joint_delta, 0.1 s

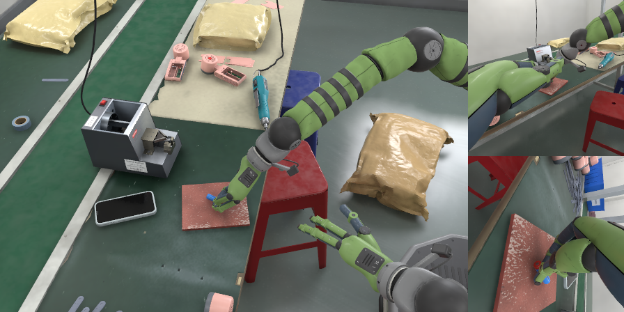R joints -18 66 12 62 -48 17 -37, 849 112 23, 59 -20 -78, 24 97 -6, 0, tips 17 33 146, 15 61 143, 6 34 74. L joints 94 56 100 123 -52 29 4, 541 301 142, 15 -52 -84, -89 30 -34, 22, tips 79 -102 100, 32 -134 135, 6 -144 143. Torso joints 296. Camera 644 838 922, 16 -69 -71, -98 -21 -2

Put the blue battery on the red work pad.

R500501500499500501500508t499490501i500505501m500500501 L500500500500500500500501t500499500m500501500
